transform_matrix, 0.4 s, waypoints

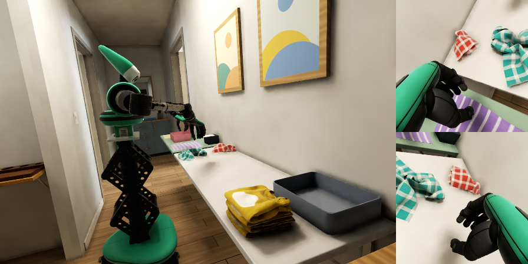R 421 -210 176, 1 -2 -100, 78 62 0, 30, tips 15 24 124, 21 69 126, 4 69 125, -12 70 121, -28 72 110. L 418 205 177, 0 -1 -100, -78 62 -1, 30, tips 15 -25 125, 21 -69 125, 4 -70 125, -12 -70 121, -28 -72 109. Base. Camera 97 -1394 408, 27 95 -16, 95 -29 -9
right matrix: -0.625 0.781 0.007 0.421 0.781 0.625 -0.015 -0.210 -0.016 -0.004 -1.000 0.176; gripper: 0.030; thumb: 0.015 0.024 0.124; index: 0.021 0.069 0.126; middle: 0.004 0.069 0.125; ring: -0.012 0.070 0.121; little: -0.028 0.072 0.110
left matrix: -0.621 -0.784 0.003 0.418 -0.784 0.621 -0.006 0.205 0.002 -0.006 -1.000 0.177; gripper: 0.030; thumb: 0.015 -0.025 0.125; index: 0.021 -0.069 0.125; middle: 0.004 -0.070 0.125; ring: -0.012 -0.070 0.121; little: -0.028 -0.072 0.109
base: 0.000 0.000 0.000

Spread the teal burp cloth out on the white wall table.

right matrix: -0.908 0.418 0.005 0.402 0.418 0.908 -0.009 -0.161 -0.008 -0.006 -1.000 0.135; ring: -0.013 0.070 0.121
left matrix: -0.919 -0.394 0.008 0.411 -0.394 0.919 -0.004 0.151 -0.006 -0.007 -1.000 0.136; thumb: 0.015 -0.024 0.125; index: 0.021 -0.069 0.126
